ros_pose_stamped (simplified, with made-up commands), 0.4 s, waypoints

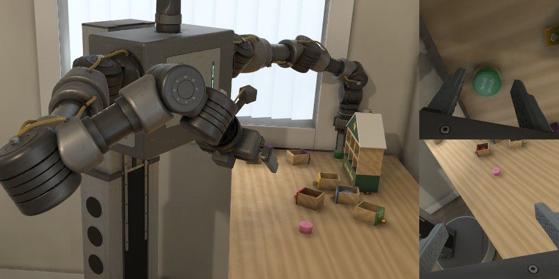R 391 -176 329, -10 78 -62, 99 12 -1, 110. L 231 833 46, 0 0 -100, 4 -100 0, 58. Base. Camera 871 -1004 693, -53 78 -32, 82 57 4
right_pose: {position: {x: 0.3912, y: -0.1764, z: 0.3293}, orientation: {x: -0.597, y: -0.672, z: -0.285, w: 0.331}}
right_gripper: {position: 0.1100}
left_pose: {position: {x: 0.2314, y: 0.8331, z: 0.0462}, orientation: {x: 1.000, y: 0.021, z: -0.001, w: 0.001}}
left_gripper: {position: 0.0576}
base: {forward: 0.0000, left: 0.0000, turn_left: 0.000}

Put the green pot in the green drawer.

right_pose: {position: {x: 0.3914, y: -0.1763, z: 0.3293}, orientation: {x: -0.597, y: -0.672, z: -0.285, w: 0.331}}
left_pose: {position: {x: 0.2329, y: 0.8335, z: 0.0313}, orientation: {x: 1.000, y: 0.021, z: -0.001, w: 0.000}}
